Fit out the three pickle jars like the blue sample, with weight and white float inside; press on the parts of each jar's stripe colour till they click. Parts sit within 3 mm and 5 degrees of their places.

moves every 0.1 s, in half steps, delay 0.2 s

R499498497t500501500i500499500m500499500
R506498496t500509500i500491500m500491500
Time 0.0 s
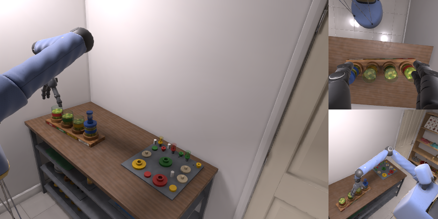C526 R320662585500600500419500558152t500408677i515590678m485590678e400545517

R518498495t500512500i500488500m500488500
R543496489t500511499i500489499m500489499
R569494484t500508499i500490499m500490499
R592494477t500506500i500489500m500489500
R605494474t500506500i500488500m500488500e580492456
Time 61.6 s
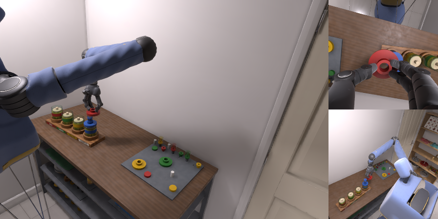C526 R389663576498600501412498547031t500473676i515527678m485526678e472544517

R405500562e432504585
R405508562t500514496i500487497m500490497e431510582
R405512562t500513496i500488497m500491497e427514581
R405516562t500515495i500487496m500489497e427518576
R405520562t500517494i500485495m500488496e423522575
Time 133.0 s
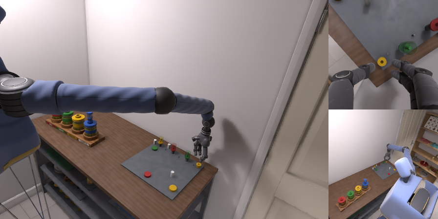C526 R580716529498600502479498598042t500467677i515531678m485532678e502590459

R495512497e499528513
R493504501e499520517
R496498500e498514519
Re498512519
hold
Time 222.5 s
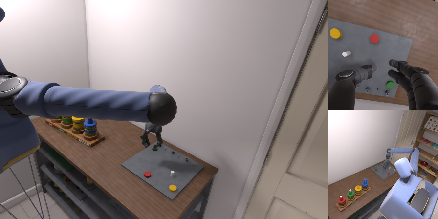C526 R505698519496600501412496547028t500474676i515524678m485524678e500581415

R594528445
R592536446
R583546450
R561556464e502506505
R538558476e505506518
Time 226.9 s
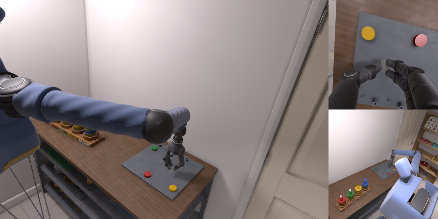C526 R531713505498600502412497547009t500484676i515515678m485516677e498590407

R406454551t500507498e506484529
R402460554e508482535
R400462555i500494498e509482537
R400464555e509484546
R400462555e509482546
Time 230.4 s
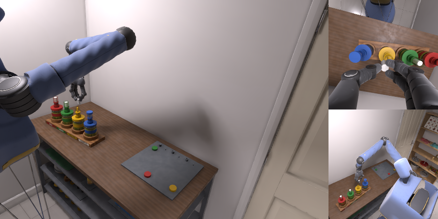C526 R356662601498600500412498547008t500485676i515515678m485516678e446542544

R496514498
R497506496
R496500498
hold
Rm500495497
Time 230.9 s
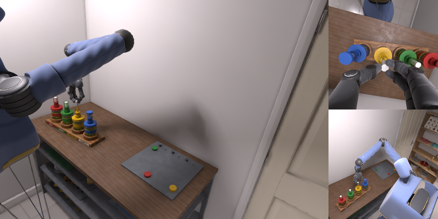C526 R356665601497600501412497547008t500485676i515515678m485516678e446545546

hold
hold
hold
R498498499
hold
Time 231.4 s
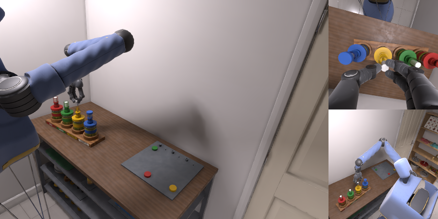C526 R356665601497600501412497547008t500485676i515515678m485516677e446545546

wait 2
R498506499497500501500
R498514499495500502500
R498520499495500502500
R496522498
R496522498
R496520498t500505498i500496498m500497499
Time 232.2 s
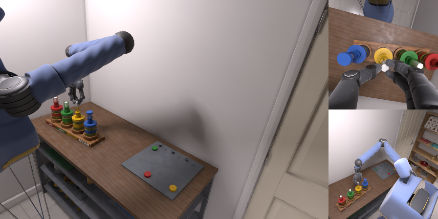C526 R356668601496600498412497547008t500485676i515515678m485516677e446548547

R496514498t500502500i500498500m500499500
R496510498t500499500i500501500m500501500
R496506498t500498500i500502500m500502500
Rt500497500i500503500m500503500
Rt500497500i500504500m500504500
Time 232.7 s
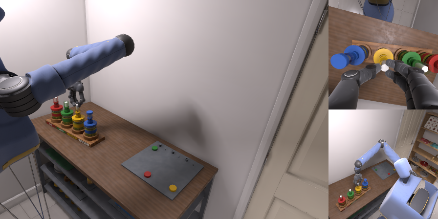C526 R356673601496600498412497547012t500483677i515517678m485517677e446551548

hold
Rt500497500m500501501
hold
hold
R499486497
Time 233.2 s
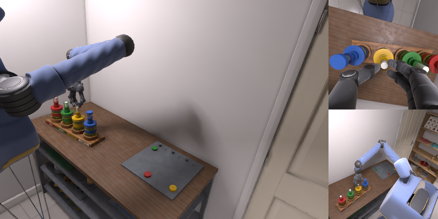C526 R356673601496600498412497547020t500478677i515521678m485521678e446551548

R505474494t500496500i500504500m500503500e509482486
R525464479t500488500i500512500m500512500e527474466
R550464459t500484500i500516500m500516500e549476446
R574472444e571486427
R588482435e578494417
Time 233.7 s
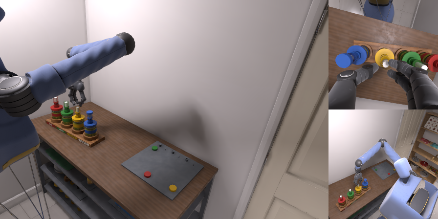C526 R360668598496600499412497547034t500470677i515528678m485527678e451547541

R591490432500500500500e579500411
R589496431e575504409
R588500433e572506408
R589506431e569512404
R589512431e565520402
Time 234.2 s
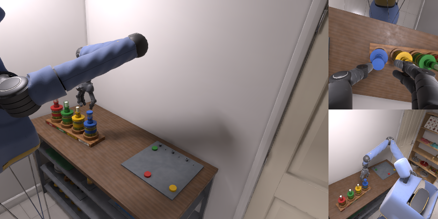C526 R386665580495600499412496547053t500461677i515537678m485537678e472546518

R589518431e562526401
R587524432499500497500e560528400
R586528434e555534400
R586532434501500498500e552538394
R586534434e546538391
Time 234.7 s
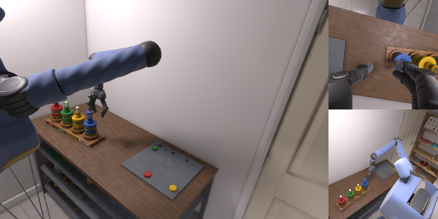C526 R410671562496600500412496547053t500461677i515537678m485537678e488552492

R584536433e538538394
R584538438e536544393
R582538437e530546393
R585540436e525542390
R583540435
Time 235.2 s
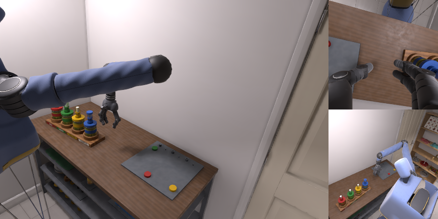C526 R433681546496600500412496547053t500461677i515537678m485537678e498562464

R585538436502500496500
R583540435
R583540435e503544398
R582540437e499538398
R584538438e495538403
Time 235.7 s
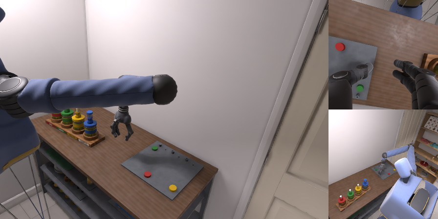C526 R454692531496600501412496547053t500461677i515537678m485537678e501574435

R585540436e491544405
R585538436e488542406
R583542435e486540412
R582542437
R579550440
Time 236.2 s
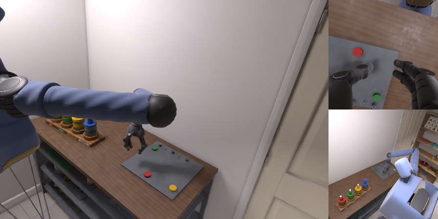C526 R479704513496600501412496547053t500461677i515537678m485537678e499584411

R571558447
R552564460502500496500
R532562475
R512546488
R502528496
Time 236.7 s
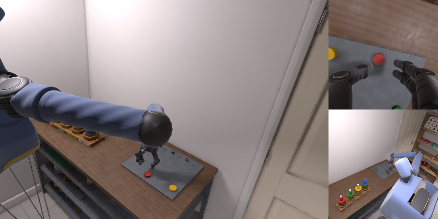C526 R496720501497600501412496547053t500461677i515537678m485537678e496591401

R496512498
R496504500
hold
R498498499
hold
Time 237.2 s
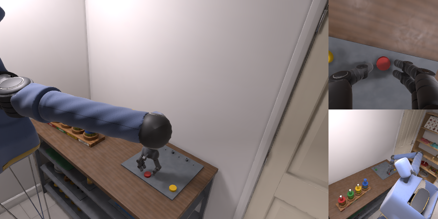C526 R496724501497600502412497547053t500461677i515537678m485537678e497591401

hold
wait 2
R496496500
hold
R497496501
hold
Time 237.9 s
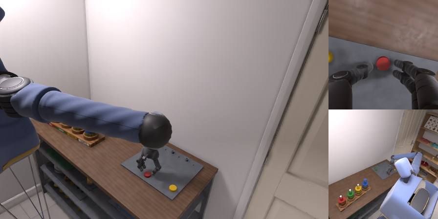C526 R496724501497600502412497547053t500461677i515537678m485537678e497591402

hold
hold
R496506498
R496514498498500499500
R499518497
R498516499
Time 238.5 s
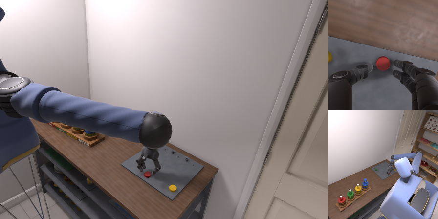C526 R496726501497600501412497547053t500461677i515537678m485537678e497591403

R498510499
R496504498t500505500i500495500m500496500
R496502498t500512500i500488500m500488500
Rt500504499i500497499m500497499
R497500501t500503500i500497500m500498500
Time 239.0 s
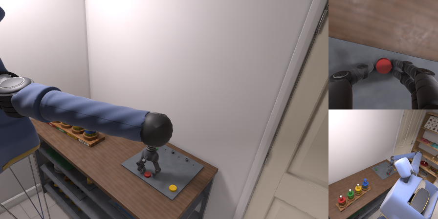C526 R496729501498600501412497547039t500469677i515530678m485530678e497592404

R498500499t500502500i500499500m500499500
R498500499t500506499i500495500m500495500
Rt500509497i500492498m500493498
Rt500510497i500492498m500493498
hold
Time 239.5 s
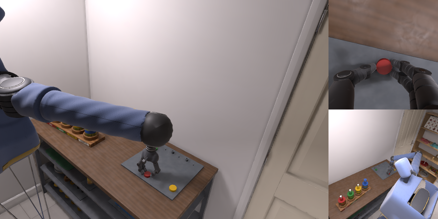C526 R496730501498600501412497547035t500471676i515529678m485528678e497592405

Ri500492498
hold
Rm500493499
R496486500t500510498
R493470501
R479448512
R462432524
R441428541
R426436550e512496536
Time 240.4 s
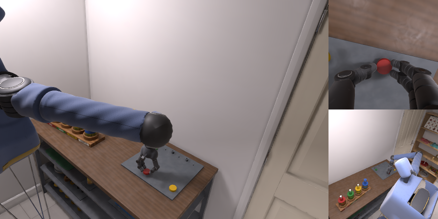C526 R491719504498600501412497547034t500472677i515529678m485528678e497591403

R418442559
R413448559
R412450561
R413452559
R413452559e512472578
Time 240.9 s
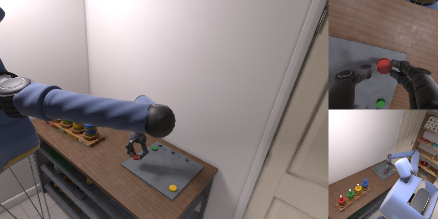C526 R470705519498600501412498547034t500472677i515529678m485528678e501588418

R411450558e509470586
R411450558e506470587
R413452559e503472589
R412450561501500503500e498470590
R412450561e491452595
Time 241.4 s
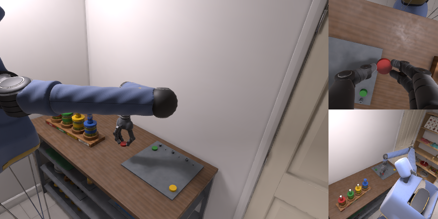C526 R448693534498600501412498547034t500472677i515529678m485528678e502580442

R411452558e486440597
R413450559e478440600
R413450559
R411452558e471456597
R411452558e464448596
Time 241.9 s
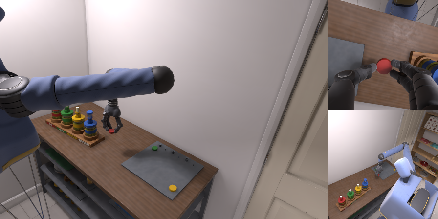C526 R425681550498600501412498547034t500472677i515529678m485528678e497565471

R411454558e461452592
R412456561e460464590
R410460560e456472590
R408464561e451472592
R407468563e450478589
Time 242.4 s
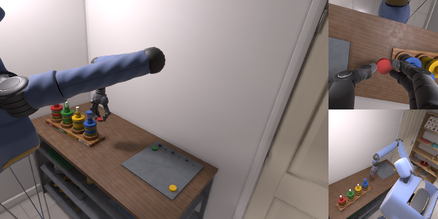C526 R405671563498600501412498547034t500472677i515529678m485528678e486553498

R407472563e445482589
R407476563e442488588
R405480562e439490584
R405484562e435492582
R405488562e432496581
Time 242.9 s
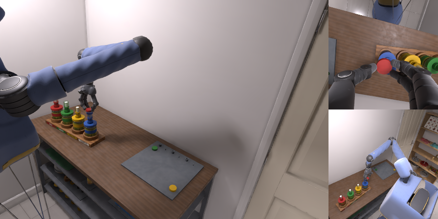C526 R378665581498600501412498547034t500472677i515529678m485528678e469547523

R404490564502502501500e431500578
R404496564e427504576
R406498564e424506573
R404498564e421508569
R404496564e419508566
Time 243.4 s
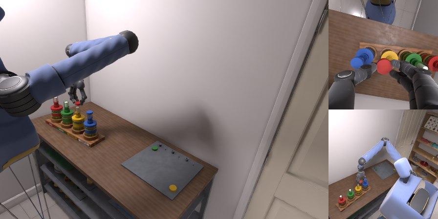C526 R357664597498600501412498548034t500472677i515529678m485528678e448545544

R405498562e416506562
R405498562
R405498562
R404498564
R406500564e407510547
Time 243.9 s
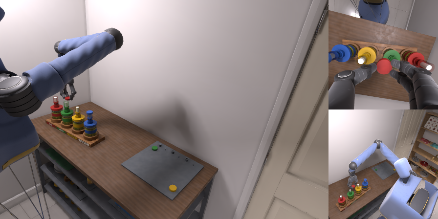C526 R330663615497600500412498548034t500472677i515529678m485528678e424547561

R404500564e402508545
R404500564e402510540
R408504561
R424516550
R443526537
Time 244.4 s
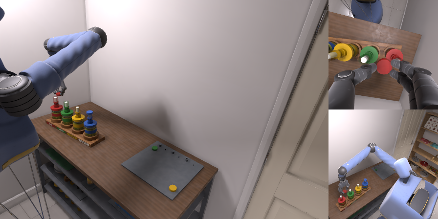C526 R306665631497600500412498548034t500472677i515529678m485528678e398549572

R471526520
R491520505
R501512498
R502506496
hold
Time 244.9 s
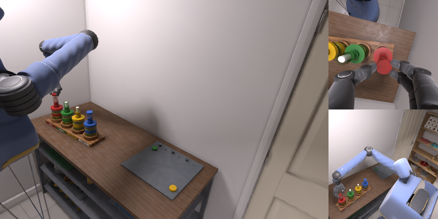C526 R300671635497600501412497548034t500472677i515529678m485528678e390554576

hold
hold
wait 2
R502498496t500509497m500492497
hold
hold
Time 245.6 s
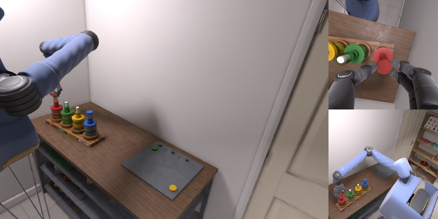C526 R300671635497600501412497548034t500472677i515529678m485528678e390555576

hold
R497502496
R496508498
R496512498
R498512499t500507498i500494499m500495499
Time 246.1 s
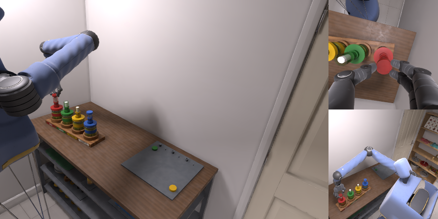C526 R300672635497600501412497548034t500471677i515529678m485528677e390555576

R499510497t500502500i500498500m500498500
R499506497t500499500i500501500m500501500
R499502497t500498500i500502500m500502500
R499502497t500497500i500503500m500503500
Rt500496500i500504500m500504500
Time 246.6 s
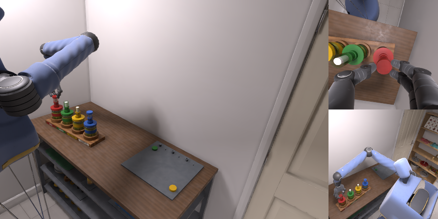C526 R300674635497600501412497548037t500470677i515530678m485529678e390557576

hold
R499492497t500497500i500501500m500501500e496492498
R499484497t500506500i500494500m500496500
R500478496501498498500t500513499i500487499m500488500
R502478496t500513499i500487499m500488500
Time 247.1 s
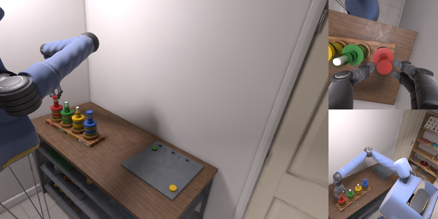C526 R300674635497600501412497548043t500467677i515532678m485532678e390555576

Rt500513500i500487500m500488500
R501496498t500505500i500494500m500495500
Rt500505500i500495500m500495500
R499500497t500501500i500499500m500499500
R498504499t500504499i500497499m500497499
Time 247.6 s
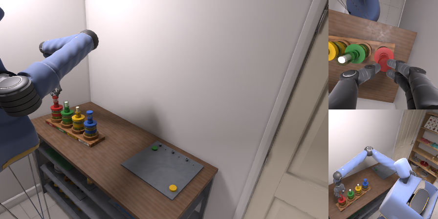C526 R301671634498600501412497547013t500482677i515517678m485518678e390554575

R499508497t500501500i500499500m500499500
R499510497t500504499i500497499m500496499
R499512497t500500501i500499500m500498500
R499518497t500502499i500499500
R499522497t500505498i500498499m500498499
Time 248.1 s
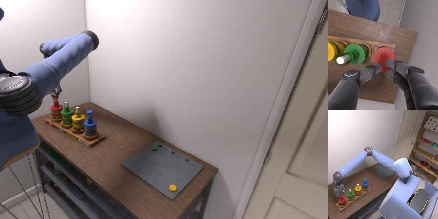C526 R301673634498600502412497547008t500484677i515515677m485515677e390555576

R501528498
R501532498t500506498i500497500m500497500
R499534497t500507498i500496500m500496500
hold
Rt500508497i500495499m500495499
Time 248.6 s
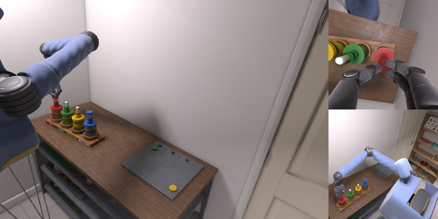C526 R301673634497600502412497547009t500484676i515515676m485516676e390556576

hold
R499528497t500509497i500494499m500494499
R499502497t500501499i500501501m500501501
R504474495t500487501i500514502m500513502
R528454487t500477501i500523502m500522502e533464482
R558446474t500478501i500521501m500519501
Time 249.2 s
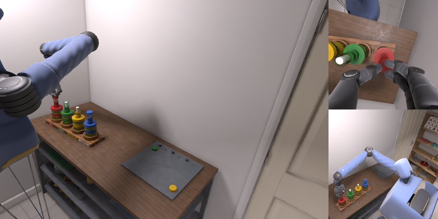C526 R301673635498600501412497547006t500486675i515514676m485515676e391555576

R588464464m500511500
R604486460i500505500
R613502462t500499500e604500462
R612510464e599498458
R608514462e595502456
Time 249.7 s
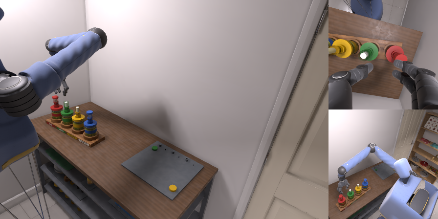C526 R324665627498600502412497547053t500461676i515537678m485537678e413549567

R606516461e592506454
R606518461e588510453
R607522464e587514450
R605522463e584516448
R605524463e581514445
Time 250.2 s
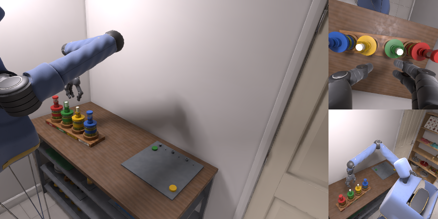C526 R353670618497600502412497547053t500462676i515537678m485537678e437550554

R603526464e577514443
R603528464e574516442
R604528462e573518437
R605528463e570520435
R605528463e565520436
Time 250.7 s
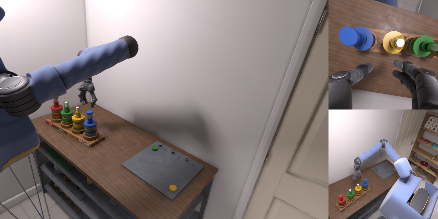C526 R381677609497600502412497547053t500462676i515537678m485537678e458553538

R604528462e561520436
R603528464e560520433
R603528464e555522433
R605526465e551522433
R605528463e550522431
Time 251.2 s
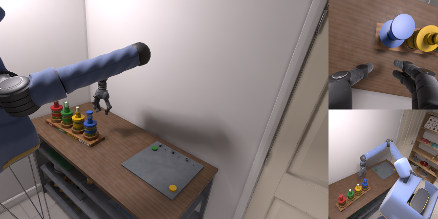C526 R406684600497600502412497547053t500462676i515537678m485537678e474557520

R605528463e545522431
R605528463e543524432
R604526462e538520434
R604526462
R603526464499500497500
